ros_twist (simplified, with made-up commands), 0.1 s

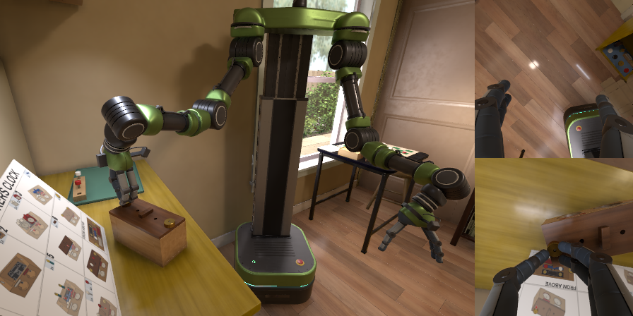R 614 -567 938, 1 0 -100, 63 78 1, 13, tips 0 -16 145, 12 15 147, -12 14 147. L 613 281 766, 22 -6 -97, -25 -97 0, 126, tips 0 75 145, 12 -74 147, -12 -74 147. Base. Camera 1159 -274 1258, -94 2 -34, 1 100 3

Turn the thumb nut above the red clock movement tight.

right_twist: {linear: {x: -0.004, y: 0.007, z: -0.004}, angular: {x: 0.02, y: 0.01, z: 2.04}}
right_gripper: {position: 0.013}
right_thumb: {thumb_x: 0.000, thumb_y: 0.000, thumb_z: 0.000}
right_index: {index_x: 0.000, index_y: 0.000, index_z: 0.000}
right_middle: {middle_x: 0.000, middle_y: 0.000, middle_z: 0.000}
left_twist: {linear: {x: -0.005, y: 0.003, z: 0.003}, angular: {x: 0.00, y: 0.00, z: 0.00}}
left_gripper: {position: 0.126}
left_thumb: {thumb_x: 0.000, thumb_y: 0.000, thumb_z: 0.000}
left_index: {index_x: 0.000, index_y: 0.000, index_z: 0.000}
left_middle: {middle_x: 0.000, middle_y: 0.000, middle_z: 0.000}
cmd_vel: {linear: {x: 0.000, y: 0.000}, angular: {z: 0.00}}
